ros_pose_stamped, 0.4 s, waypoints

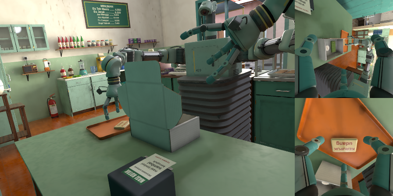R 604 -184 72, 0 0 -100, -100 3 0, 109, tips 0 -63 147, 54 31 146, -55 32 147. L 619 311 316, 31 -81 -50, 46 -34 82, 142, tips 0 81 147, 70 -40 147, -70 -40 147. Base. Camera 1125 630 350, -65 -73 -22, -73 68 -11
right_pose: {position: {x: 0.6035, y: -0.1838, z: 0.0718}, orientation: {x: -0.698, y: 0.716, z: -0.001, w: 0.001}}
right_gripper: {position: 0.1094}
right_thumb: {thumb_x: 0.0000, thumb_y: -0.0626, thumb_z: 0.1467}
right_index: {index_x: 0.0541, index_y: 0.0309, index_z: 0.1465}
right_middle: {middle_x: -0.0547, middle_y: 0.0316, middle_z: 0.1466}
left_pose: {position: {x: 0.6192, y: 0.3113, z: 0.3157}, orientation: {x: 0.817, y: 0.287, z: 0.012, w: 0.500}}
left_gripper: {position: 0.1421}
left_thumb: {thumb_x: 0.0000, thumb_y: 0.0807, thumb_z: 0.1467}
left_index: {index_x: 0.0698, index_y: -0.0403, index_z: 0.1467}
left_middle: {middle_x: -0.0698, middle_y: -0.0403, middle_z: 0.1467}
base: {forward: 0.0000, left: 0.0000, turn_left: 0.000}

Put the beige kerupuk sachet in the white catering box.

right_pose: {position: {x: 0.6036, y: -0.1843, z: 0.0279}, orientation: {x: -0.698, y: 0.716, z: -0.001, w: 0.001}}
right_gripper: {position: 0.0952}
right_thumb: {thumb_x: 0.0000, thumb_y: -0.0579, thumb_z: 0.1467}
right_index: {index_x: 0.0464, index_y: 0.0268, index_z: 0.1465}
right_middle: {middle_x: -0.0469, middle_y: 0.0276, middle_z: 0.1466}
left_pose: {position: {x: 0.6194, y: 0.3113, z: 0.3155}, orientation: {x: 0.817, y: 0.287, z: 0.012, w: 0.499}}
left_gripper: {position: 0.1113}
left_thumb: {thumb_x: 0.0000, thumb_y: 0.0648, thumb_z: 0.1469}
left_index: {index_x: 0.0526, index_y: -0.0303, index_z: 0.1470}
left_middle: {middle_x: -0.0526, middle_y: -0.0303, middle_z: 0.1470}
